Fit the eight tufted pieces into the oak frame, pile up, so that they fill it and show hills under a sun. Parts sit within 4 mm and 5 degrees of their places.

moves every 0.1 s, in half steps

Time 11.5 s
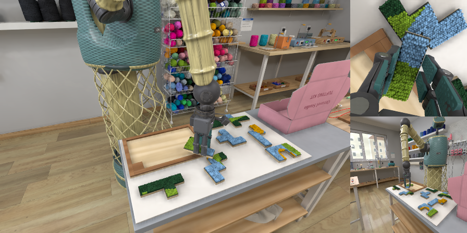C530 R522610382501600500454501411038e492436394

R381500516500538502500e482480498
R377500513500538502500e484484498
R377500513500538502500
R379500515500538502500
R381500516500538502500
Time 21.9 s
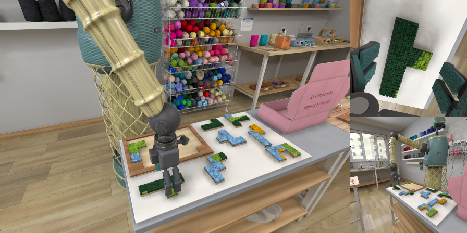C530 R492616350500600500534500406092e435453365

hold
R500498502
hold
hold
R498512502
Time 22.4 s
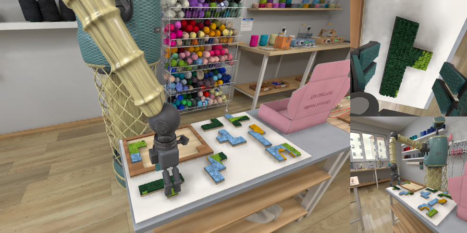C530 R492616350500600500534500406092e435453365

R498524502
R500530502e521520496
R502528500e523522497
R500522500e514516498
R498512502500500500500
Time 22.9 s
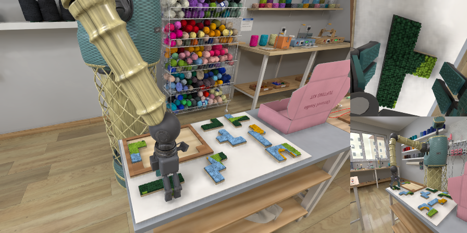C530 R492623350500600500534500406092e439458364

hold
hold
R502500502500500500474
hold
R500498500
